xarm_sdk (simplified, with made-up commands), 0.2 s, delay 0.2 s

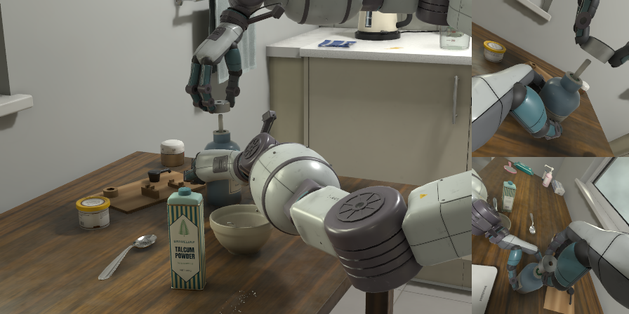R 738 -555 231, -3 1 -100, 79 61 -2, 37, tips 21 29 153, 34 87 154, 8 86 154. L 734 -550 69, -11 -86 -49, -99 12 1, 73, tips 21 -12 153, 29 -104 155, 6 -106 154. Base. Camera 731 1072 585, -2 -96 -28, -100 2 -3
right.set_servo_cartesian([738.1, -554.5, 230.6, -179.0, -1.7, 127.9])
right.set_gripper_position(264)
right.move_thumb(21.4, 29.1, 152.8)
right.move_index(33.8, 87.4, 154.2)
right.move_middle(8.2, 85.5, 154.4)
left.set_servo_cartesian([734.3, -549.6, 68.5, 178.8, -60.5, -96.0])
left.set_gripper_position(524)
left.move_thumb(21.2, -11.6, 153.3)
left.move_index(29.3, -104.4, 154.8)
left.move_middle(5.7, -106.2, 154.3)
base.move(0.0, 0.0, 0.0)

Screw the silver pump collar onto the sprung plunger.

right.set_servo_cartesian([764.3, -555.9, 232.3, -178.9, -1.7, 127.9])
right.set_gripper_position(156)
right.move_thumb(23.8, 56.9, 144.8)
right.move_index(31.9, 71.9, 150.3)
right.move_middle(8.1, 72.3, 150.1)
left.set_servo_cartesian([734.5, -549.7, 68.4, 178.5, -60.5, -95.8])
left.set_gripper_position(420)
left.move_thumb(22.8, -29.9, 152.3)
left.move_index(29.1, -94.3, 154.4)
left.move_middle(5.5, -98.3, 153.4)
